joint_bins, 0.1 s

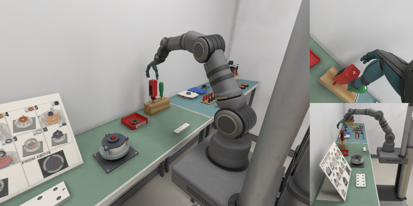R joints 7 25 -15 70 24 52 -30, 598 -115 246, 0 0 -100, 100 4 0, 69, tips 13 -2 104, 17 80 105, 3 81 105. Torso joints 482. Base. Camera -71 489 453, 67 -63 -39, -69 -73 -1

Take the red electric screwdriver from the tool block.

128 128 128 128 128 128 128 219 128 128 128 128 128 128 128 128 128 128 128 128 128
